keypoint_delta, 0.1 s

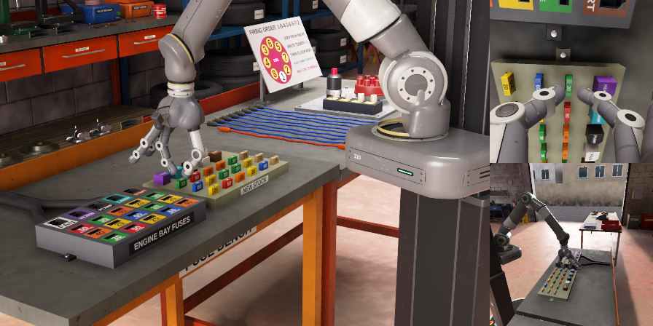R -160 515 1670, -5 100 3, -84 -6 53, 16, tips 0 -21 176, 30 116 165, 0 18 178, -30 119 162. Base. Camera 563, 0 29 96, 100 2 0

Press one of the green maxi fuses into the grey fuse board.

R500500500496500503504501498t500500500i500505495m500500500r500505496 B500500500
